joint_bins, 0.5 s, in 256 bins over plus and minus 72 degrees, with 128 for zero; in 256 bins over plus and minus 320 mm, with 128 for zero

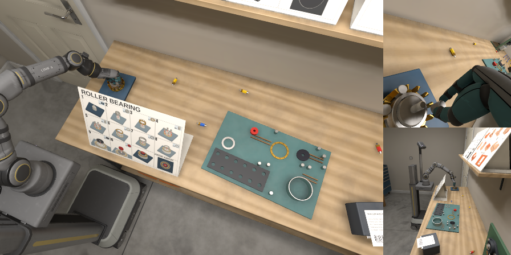R joints -13 33 -23 89 -29 44 80, 565 -123 954, 0 -1 -100, 42 -91 1, 4, tips 12 27 105, 13 48 106, 6 37 54. Torso joints 544. Base. Camera 161 -701 1871, 32 18 -93, 37 -93 -5

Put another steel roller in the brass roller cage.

127 130 127 129 127 125 131 0 128 128 128 128 128 128 128 128 128 128 128 128 128
